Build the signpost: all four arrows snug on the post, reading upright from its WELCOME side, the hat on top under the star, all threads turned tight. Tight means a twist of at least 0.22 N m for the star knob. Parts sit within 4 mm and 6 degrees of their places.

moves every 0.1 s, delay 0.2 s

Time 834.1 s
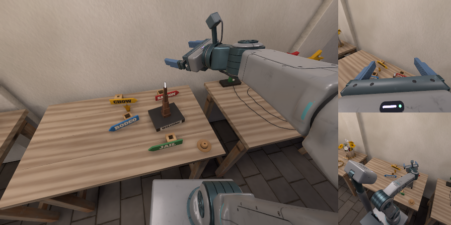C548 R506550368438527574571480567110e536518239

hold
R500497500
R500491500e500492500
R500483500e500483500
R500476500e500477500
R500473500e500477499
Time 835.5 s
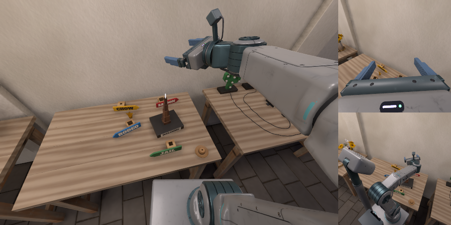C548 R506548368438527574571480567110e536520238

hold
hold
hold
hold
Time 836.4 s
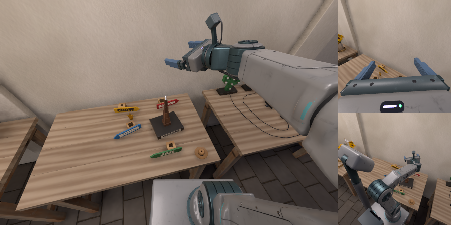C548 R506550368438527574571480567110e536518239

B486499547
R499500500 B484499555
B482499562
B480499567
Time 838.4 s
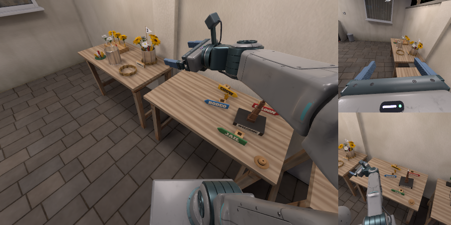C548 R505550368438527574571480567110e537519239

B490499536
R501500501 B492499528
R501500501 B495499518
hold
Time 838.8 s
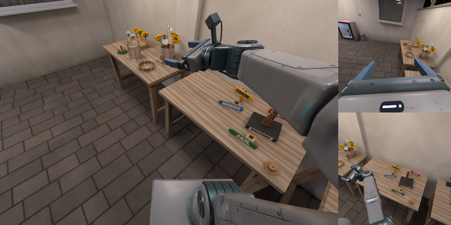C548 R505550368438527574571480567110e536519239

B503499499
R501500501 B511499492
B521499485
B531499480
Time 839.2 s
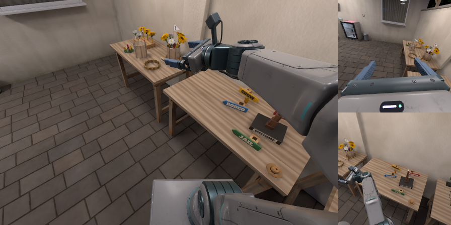C548 R506550368438526574571480567110e536518239

B539499476
B547499471
B554498463
R501501502 B561498457
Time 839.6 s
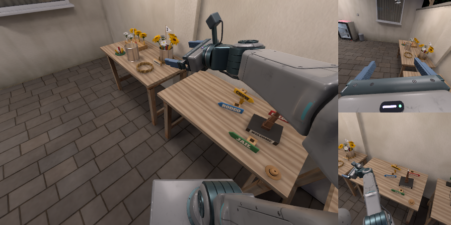C548 R506550368438526574571480567110e536518239

B566497452
B570497450
B573496446
R501500500 B575496445
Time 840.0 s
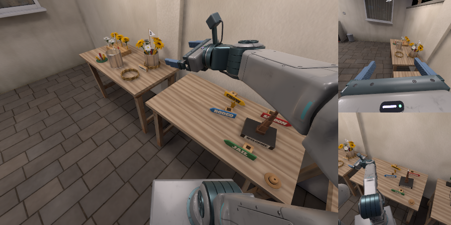C548 R506550368438527574571480567110e537518239

B576496444
B576496445
B574496445
B571496447
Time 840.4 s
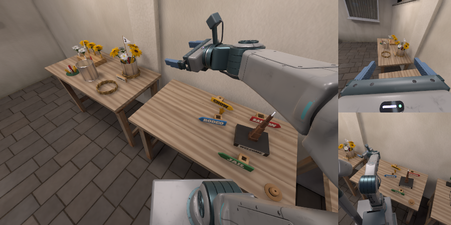C548 R506550368438527574571480567110e537518239

B567496451
B563497456
B557498461
B549498467
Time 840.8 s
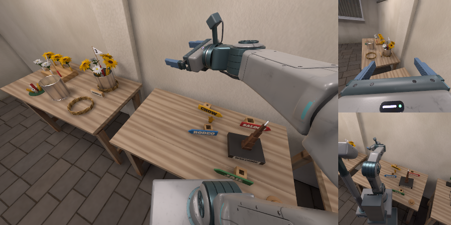C548 R506550368438527574571480567110e537518239

B541498471
R500499498 B533499477
B525499486
R499499499 B515500493
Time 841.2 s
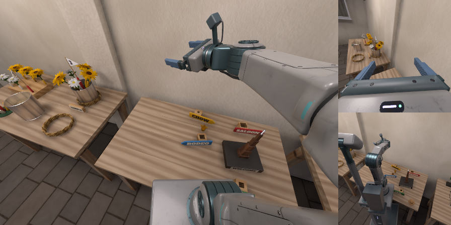C548 R506550368438527574571480567110e536518239

R499499498
hold
hold
hold
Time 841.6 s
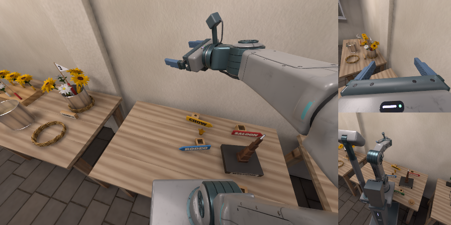C548 R506550368438527574571480567110e536518238

hold
hold
R500500500
hold
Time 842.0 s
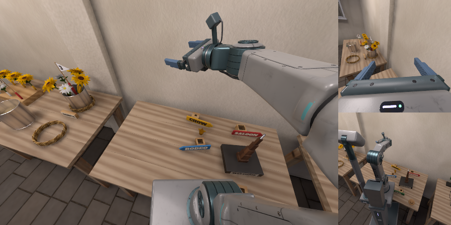C548 R506550368438527574571480567110e536518239

hold
hold
R510510501497501495495
R522521502494501488485
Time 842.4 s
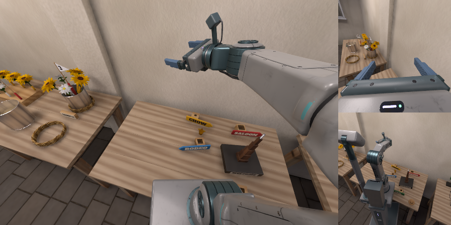C548 R506550368438527574571480567110e536518239

R535533503491502482500
R543540503489502478491
R547544503488502476500
R549544503487502476491
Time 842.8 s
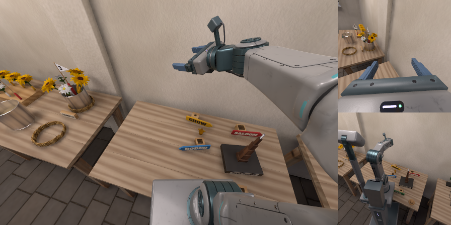C548 R513557369443540572569475568095e535518241

R549544503487501477500
R549543502487500478492
R548543502488500479500
R548542501488500480493
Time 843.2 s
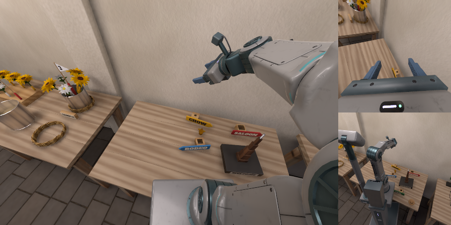C548 R532574370462567564560465572077e534516249

R548541501488499482500
R548541501488498483493
R548542502489498485500
R547541502489497486494
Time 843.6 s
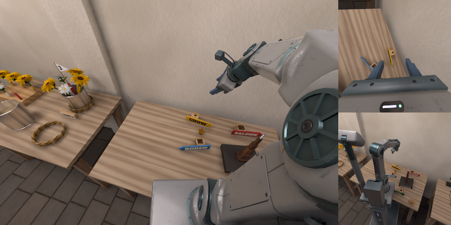C548 R551591371482584551549463578062e535515261

R547540502489497489500
R547540502489496490496
R546540501490496492500
R545540501491496494497
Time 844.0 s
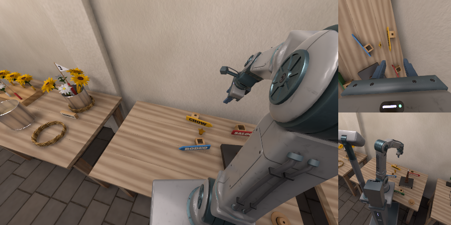C548 R570608371497593537539467586049e540516277

R544539501492495498500
R545540502492495500500
R544539502493494504500
R542540502494494507500
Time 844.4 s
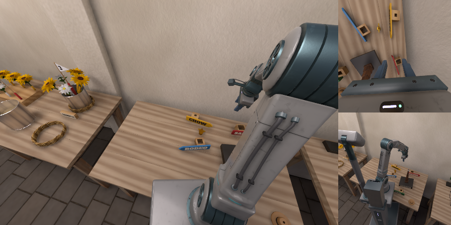C548 R588624372502597525531476592042e549521293

R542539502495494510500
R541539502496494512497
R541539503497493514497
R540539503497493514500
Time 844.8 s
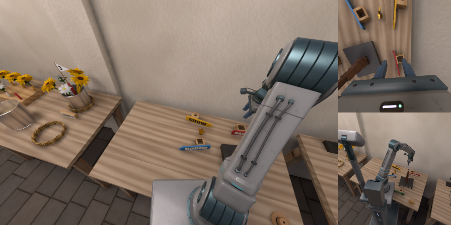C548 R606639373492599515525487596042e564531309

R541538503498493514500
R539538503498494514500
R536541502498495513500
R530543502498495511500
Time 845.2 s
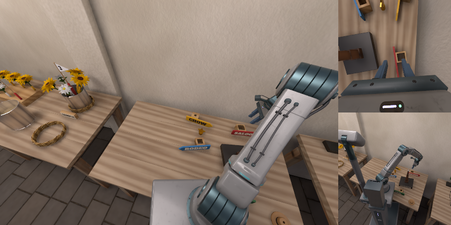C548 R622655374472596509517496598039e586550318

R519538501500497506500
R509530500500499503500
R502516500
hold
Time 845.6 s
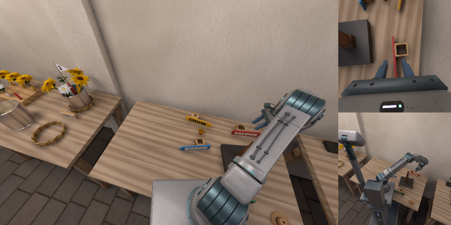C548 R634671375457590504511500599039e601574323

R500500501
hold
hold
R498510500
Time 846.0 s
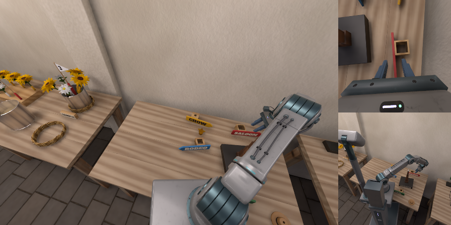C548 R634675375456590504511500599039e603578323

R495521499500500500496
R494531499500500500500
R495533500
R497531499
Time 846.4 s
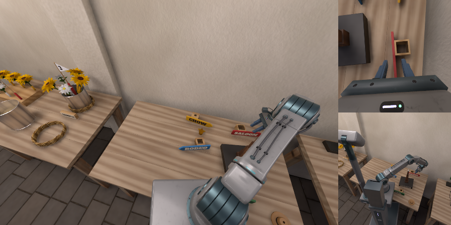C548 R634679375456590504511500599035e603579324

R499525500501500499497
R500516500
R500509500
R500504500
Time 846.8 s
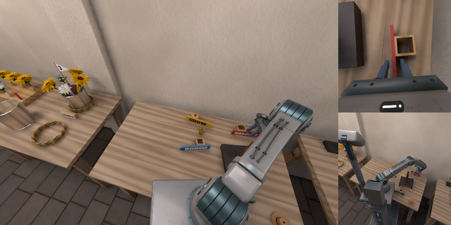C548 R632691374456590505511500599032e604586325

hold
hold
R500499500500500500468
hold
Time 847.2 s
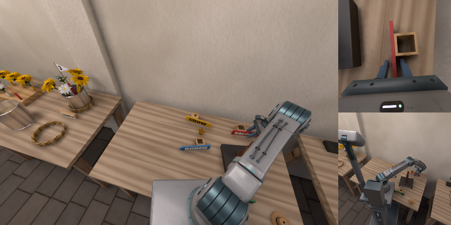C548 R632694375457590505511500599032e605588326

hold
hold
R500498500
R500487499
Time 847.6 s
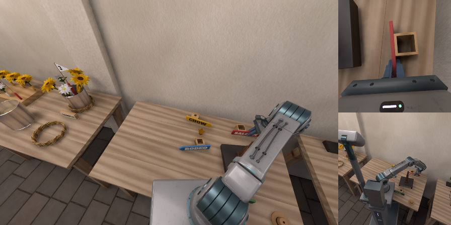C548 R632694375457590505511500599009e605588326

R499473497
R497457492e496464488
R495448486
R494444480
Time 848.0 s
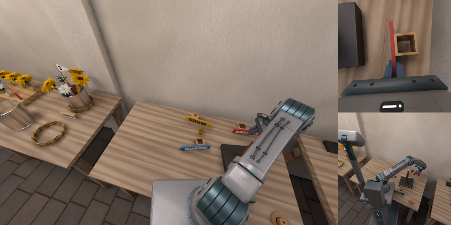C548 R632687374457590505511499599009e604584325

R493445475
R492446474499499501500
R492446474
R492447474
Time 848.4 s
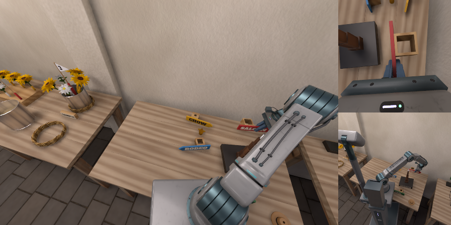C548 R630665366457590506511499599009e600565317

R493447473
R493446473
R492446474500499500500
R492446474
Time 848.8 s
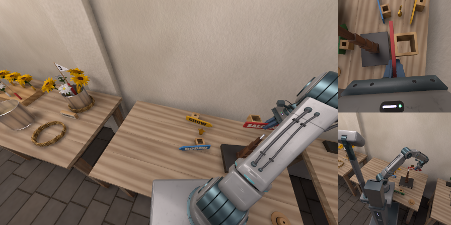C548 R627644355457590505511500599009e592548309

R492447473
R491452468
R488459461
R486472454500499501500
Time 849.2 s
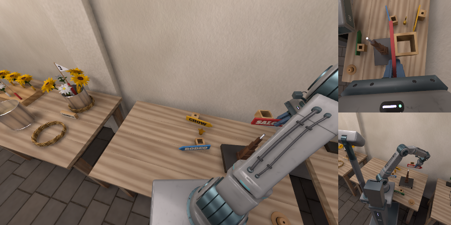C548 R623623344457590505510499600009e583535299

R485485450
R487496457
R491501468
R495506483
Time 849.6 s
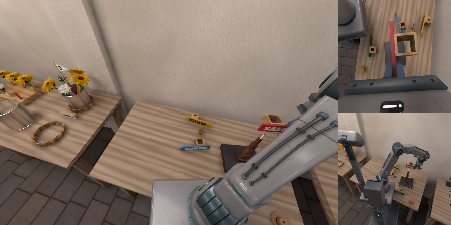C548 R618613326457590505509499600009e573526288

R499509493
R500509499
R500506501
hold
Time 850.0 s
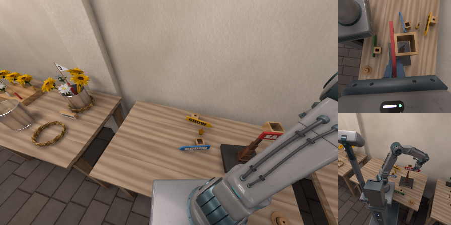C548 R616615320456590505509499600009e570524284

hold
R500500500
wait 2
R496501502499500500500
R492504504498500500500
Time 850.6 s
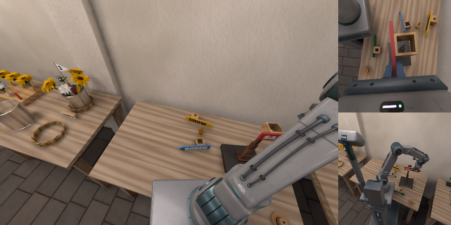C548 R616616320456590504509499600009e571524284

R493515504
R497527502
R500540501
R501548501
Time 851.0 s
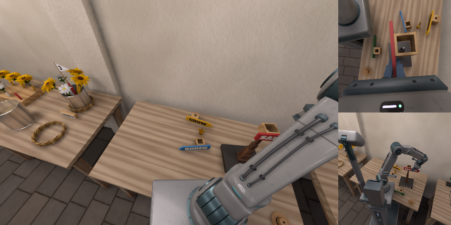C548 R614620321457590503509501600009e571524285

R500552500e525515511
R501552500e526517510
R501552499
R500550500
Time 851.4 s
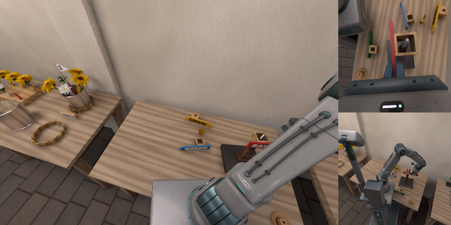C548 R614640321456590503509502600009e578529290

R500542500
R500532500
R500522500
R500514500
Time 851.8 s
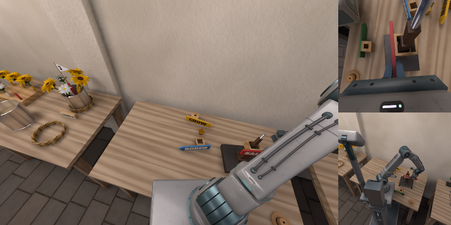C548 R614658321456590503509501600009e588537294

R500507500
R500504500
R500502500
R500501500
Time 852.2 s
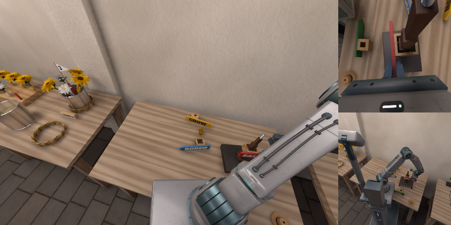C548 R614663321456590503509501600009e592541296

R500500500
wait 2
R500501500
R499503499
R498505499
R498505499
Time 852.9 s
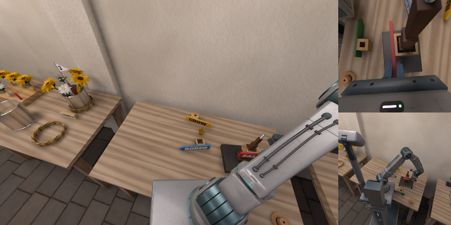C548 R614664321456590503509501600009e592541297

R499504500
R500503500
R500503500
R500504500
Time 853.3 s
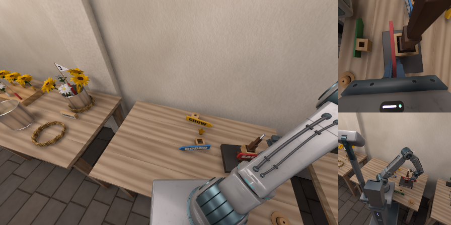C548 R614666321456590503509501600009e593542297

R500504500
hold
hold
hold
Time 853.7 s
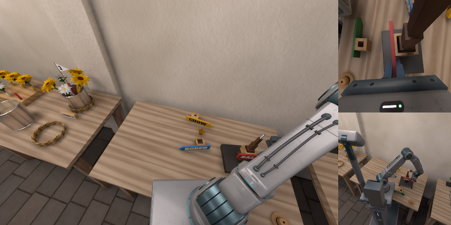C548 R614668321456590503509501600009e594543297

R500507500
R500514499
R500519499
R500519499
R500519500
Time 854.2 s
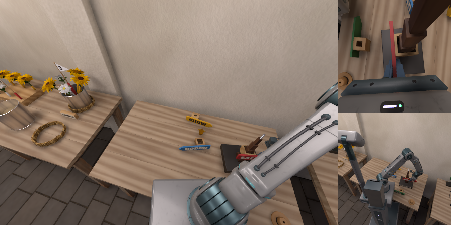C548 R614670321456590503509501600009e595544298

R500517500
R500510500
R500504499499500500518
hold
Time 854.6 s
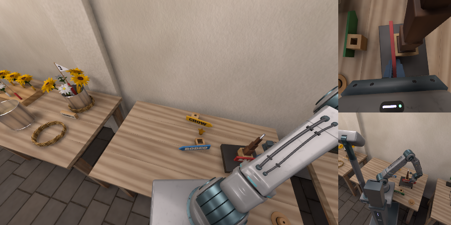C548 R614678321456590503509501600009e599549300

R500500500
hold
R501497500
R505489500
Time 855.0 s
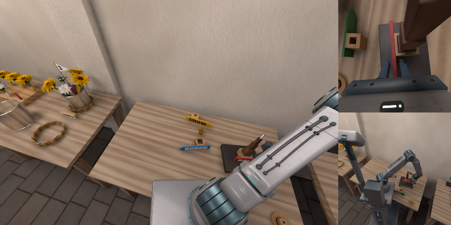C548 R614679321456590502509502600027e600550301

R510477500501499499503
R514464505503497498500
R513457513505493497500
R503461529510486494500
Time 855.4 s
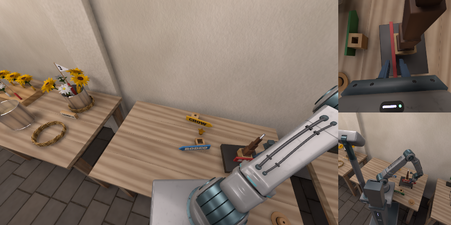C548 R616675321457590502509501600030e598548299

R491471543514479490500
R484477551516475488500
R483478552515474487504
R483478552515474487500e480486498
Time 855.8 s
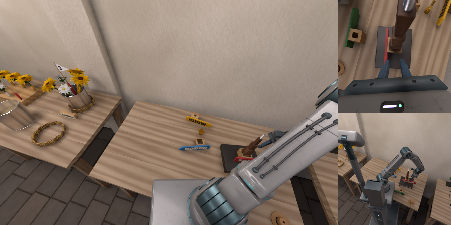C548 R617660331463593507491489599030e590539297

R482479552514474486500e482488499
R481479551513473485500
R479480551512472484500
R477481551511471483500
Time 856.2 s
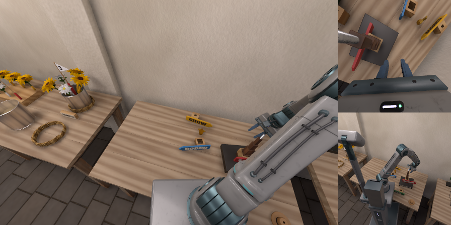C548 R610651352477596516453475585034e581533297

R476482550510471482503
R473483549508470482500
R470485548507469481500
R468487546505468480500
